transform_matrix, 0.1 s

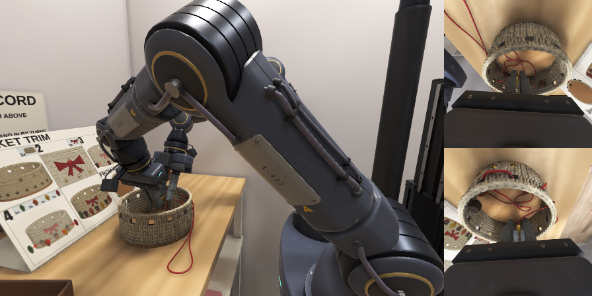R 500 -13 92, 7 41 -91, -99 17 0, 21. L 508 28 92, -7 -42 -90, 98 -17 0, 7. Base. Camera 213 520 347, 22 -95 -20, -97 -23 1
right matrix: -0.157 -0.985 0.070 0.500 -0.895 0.172 0.412 -0.013 -0.417 0.002 -0.909 0.092; gripper: 0.021
left matrix: 0.159 0.985 -0.071 0.508 0.890 -0.174 -0.422 0.028 -0.428 0.004 -0.904 0.092; gripper: 0.007
base: 0.000 0.000 0.000

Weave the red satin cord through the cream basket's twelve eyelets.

right matrix: -0.157 -0.985 0.070 0.501 -0.895 0.172 0.412 -0.013 -0.418 0.002 -0.909 0.092; gripper: 0.000
left gripper: 0.000
